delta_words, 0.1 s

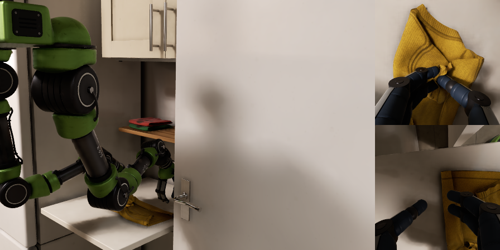R -64 556 1452, 6 100 6, -66 8 -74, 30, tips 0 -24 145, 12 23 147, -12 23 146. L -280 590 1527, 11 98 17, 52 -21 83, 0, tips 0 8 146, 12 -5 147, -12 -4 148. Camera 1492, 0 17 99, 100 -2 0

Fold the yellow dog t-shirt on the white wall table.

R right 0 close 1t500500500i500500500m500500500 L left 2 down 3 near 1 tipaway 0t500474485i500520489m500522488
